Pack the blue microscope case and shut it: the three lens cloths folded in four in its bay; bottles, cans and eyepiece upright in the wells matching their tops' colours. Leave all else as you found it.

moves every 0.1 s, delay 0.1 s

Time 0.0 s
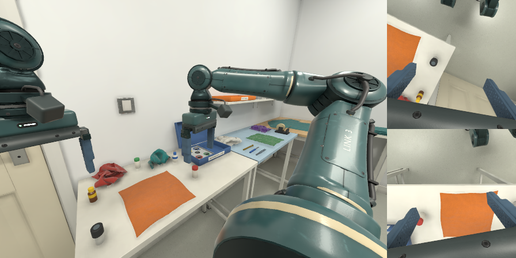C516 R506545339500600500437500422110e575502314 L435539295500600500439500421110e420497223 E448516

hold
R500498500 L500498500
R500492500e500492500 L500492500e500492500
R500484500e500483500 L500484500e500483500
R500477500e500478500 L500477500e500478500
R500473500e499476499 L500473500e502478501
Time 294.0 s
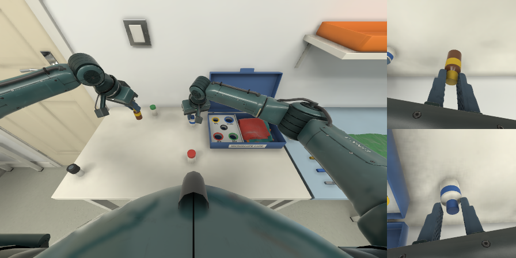C548 R500607367489593534405500469030e568555306 L439583353515591540406500535018e379538278 E500548

hold
R500500500500500500497
hold
R499500500500500500497
hold
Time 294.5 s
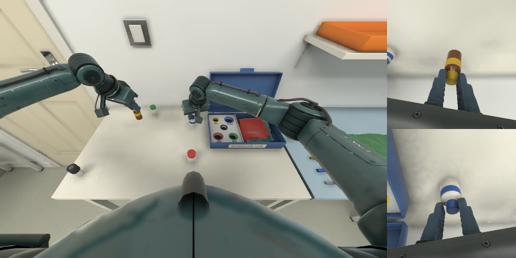C548 R500607367489593534405500469021e568555306 L439583353515591540406500535018e379538278 E500548

R500500500500500500497
hold
R501501500500500500497
hold
R500501500
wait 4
R501494500
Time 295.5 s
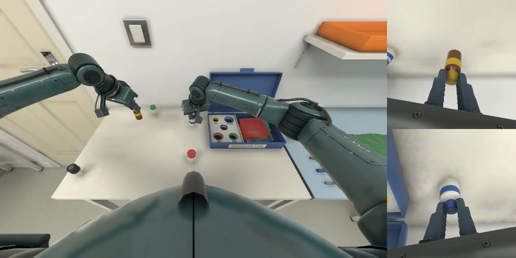C548 R500607367489593535405500469018e568555306 L439583353515591540406500535018e379538278 E500548

R502487500
R503477501
R504472500e505484503
R507472500
R510477500
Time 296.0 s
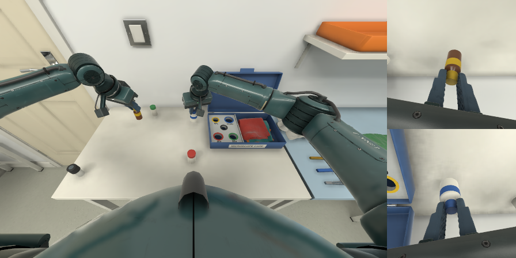C548 R502595367489593535405500469018e571549307 L440583353515590540406500535018e379538278 E500548

R517484501
R522490501
R528496501
R530499500
R531500500
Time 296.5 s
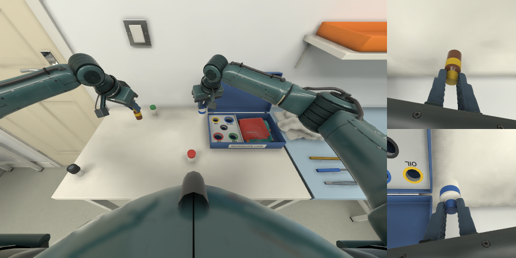C548 R514591367489593534405500470018e581548305 L439583353515591540406500535018e379538278 E500548

R531500501
R531500501e523497491
R531500501
R530500500
R530500500
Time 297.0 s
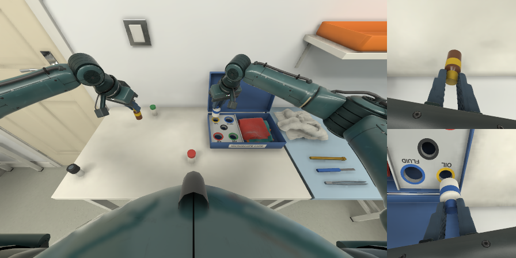C548 R531590367489593534405500470018e593547300 L439583353515591540406500535018e379538278 E500548

R531501500
R530502501
R524507501
R516511500
R510512500
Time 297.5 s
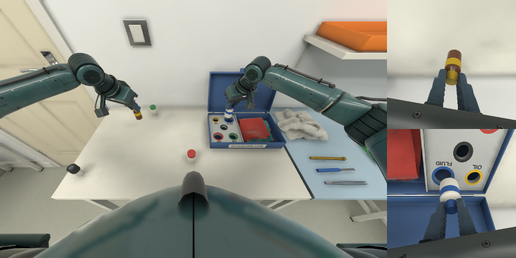C548 R545594367489593534405499469018e602549294 L439583353515591540406500535018e379538278 E500548

R507510500
R503506500
hold
hold
hold
hold
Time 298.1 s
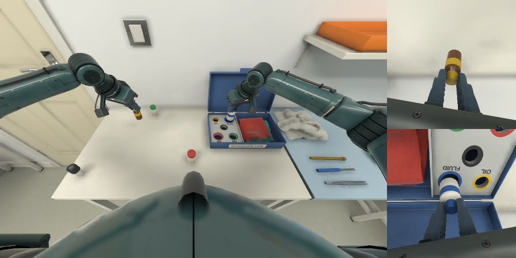C548 R546596367489593534405500469018e603550293 L439583353515591540406500534018e379538278 E500548

R499501500
R499503500
R499505499
R499505499
hold
hold
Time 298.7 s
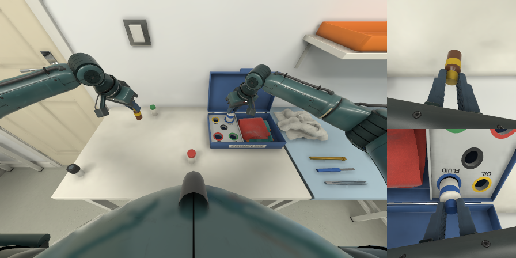C548 R545598367489593534405500469018e602551293 L439583353515591540406500535018e379538278 E500548

hold
R500501500
R500502500
R500503500
R500503501
R500503501
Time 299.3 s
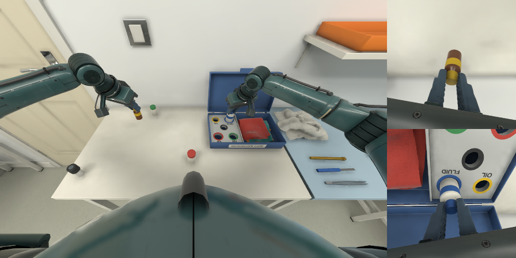C548 R545599367489594534405500469018e602551293 L439583353515591540406500535018e379538278 E500548

R500502500
R500501500501500500500
R500500500
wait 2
R500501500
R500502500
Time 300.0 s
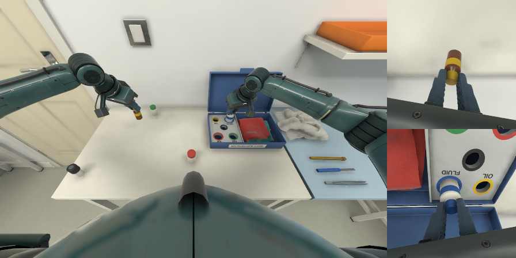C548 R545600367489593534405500469018e602552293 L439583353515591540406500535018e379538278 E500548

R500504500e500497501
R500506500e501497500
R500506500e499500501
R500506500e499504500
R500506500
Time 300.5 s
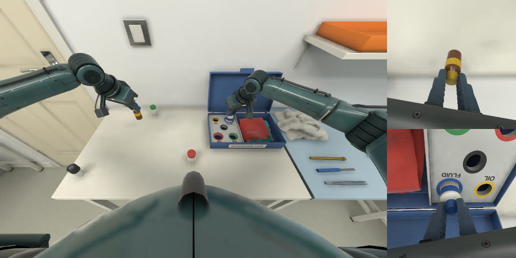C548 R545602367489593534405500469018e602552293 L439583353515591540406500534018e379538278 E500548

R500506500
R500505500
R500505500
R500504500
R500503500
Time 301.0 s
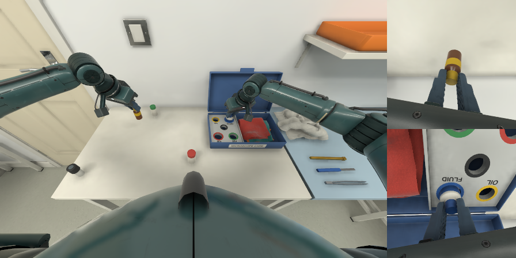C548 R545605367489593534405500469018e602553292 L439583353515591540406500534018e379538278 E500548

hold
hold
R500501500500500500514
hold
R500500500
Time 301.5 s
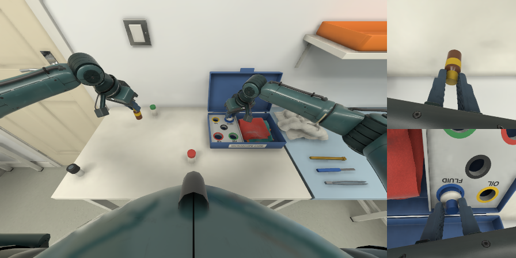C548 R545606367489593534405500469032e602553292 L439583353515591540406500535018e379538278 E500548

R500499500
hold
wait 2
R501493497 L507500501
R502485494 L514501502500501500500
R504476491 L523502503500502500500
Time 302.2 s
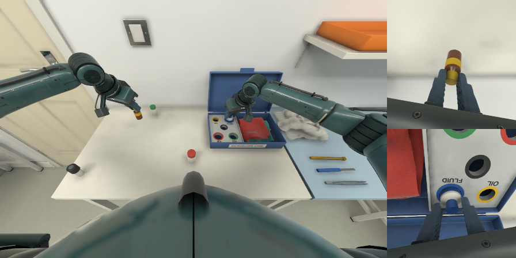C548 R546602366489593535405500469032e603552292 L442583353515591540406500535018e380538280 E500548

R506472488499501500503 L529502504500502500500
R512476484498502499500 L532502505500502500500
R518484480497503499504 L532502505500502500500
R522489478497504499500 L532502505500502500500
R525490477496505499500 L532502504500502500500e521498519
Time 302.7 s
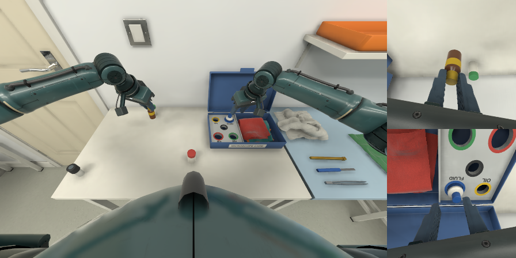C548 R552592358491594533404500473037e611547286 L457584356516591539408500538018e390539290 E500548

R525491476496506499500 L532502504500502500500
R525491476496506499503 L532502505501502500500
R525492476496505499500 L531503505500502500500
R525492477496505499500 L531502505500502500500
R525493476496505499500 L532502504500502500500
